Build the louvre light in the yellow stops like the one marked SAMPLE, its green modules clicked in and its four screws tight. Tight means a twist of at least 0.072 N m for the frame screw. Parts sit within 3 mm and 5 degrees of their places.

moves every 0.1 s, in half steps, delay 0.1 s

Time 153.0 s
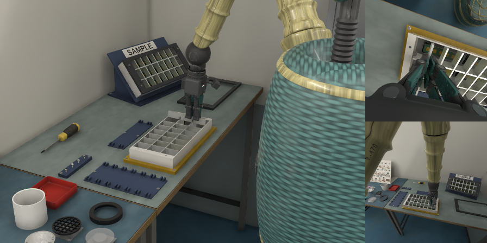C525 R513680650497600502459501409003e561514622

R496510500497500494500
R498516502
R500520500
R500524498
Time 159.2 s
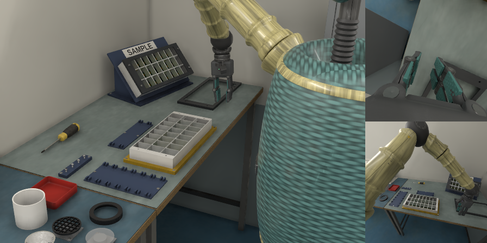C525 R544683706506599490407509535034e509550623

R489494537511510505500e466538496
R488494531509508505500e472532495
R489496527507506505500e478528497
R491496523508506503500e480526498
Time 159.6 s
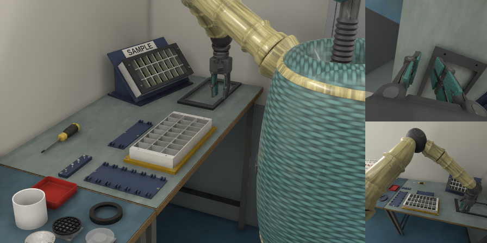C525 R541682714502600497409503541034e503558623

R492496517506504503500e484520496
R495496511504502502500e490514499
R497496506e496506500
R498498502502500500500e498502500
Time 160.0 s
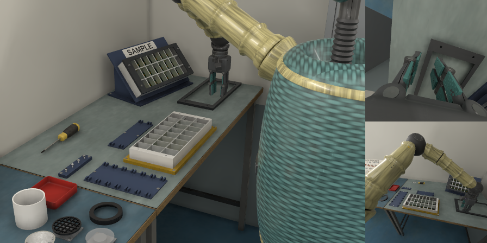C525 R540682717500600499410500544034e501561622

hold
hold
hold
hold
R500524500
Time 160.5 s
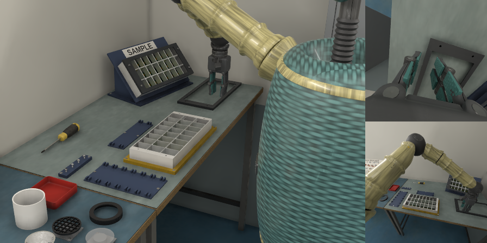C525 R539682717500600500410500543034e500561622

R500548504
R500556504e502530520
R500548500e500526516
R502526498e501514508
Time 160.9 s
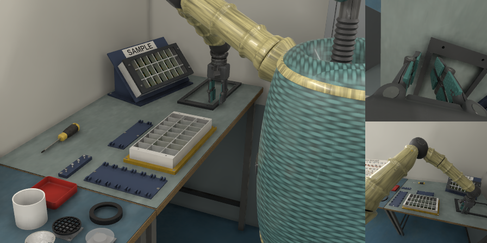C525 R539693718500600500410501543034e501567626

R500504496502500502500e502502502
hold
R500496498500500500466
hold
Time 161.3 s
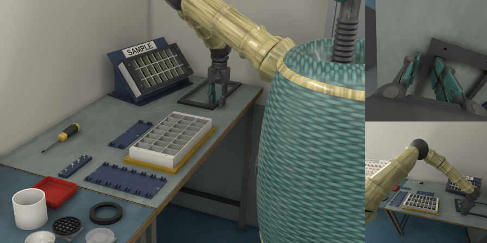C525 R539694717500600500410500543034e501567627

R500500500
hold
hold
hold
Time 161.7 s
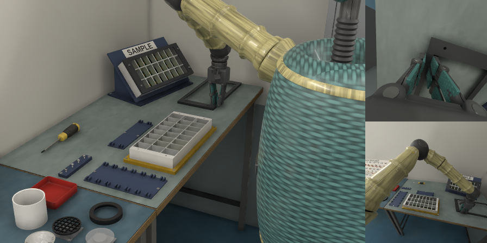C525 R539694717500600500410500543014e501568627

hold
hold
R500476498
R500454496
R496430485
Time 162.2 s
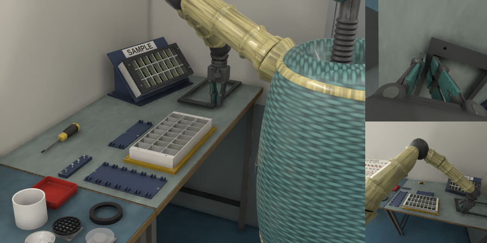C525 R539690717500600499410500543014e501565625

R490418469e486450450
R478438433e472452430
R468470399e464458419
R464488385e462464415
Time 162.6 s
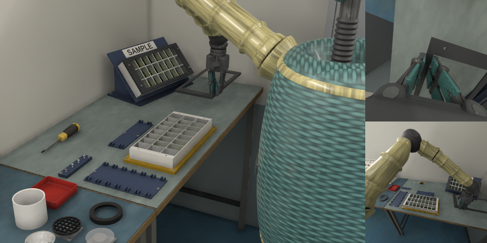C525 R535678704500600500410500543014e496554611

R464494383500498500500e466466415
R466500387500498500500e470470414
R465504391e473472410
R463500389e475472406
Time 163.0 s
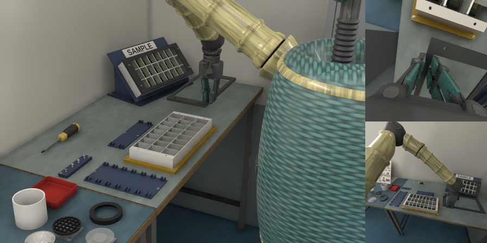C525 R527678679500600500410500543014e489547591

R462496384e478472403
R464496383500498500500e482476399
R464498387e485480397
R463500389e489482396
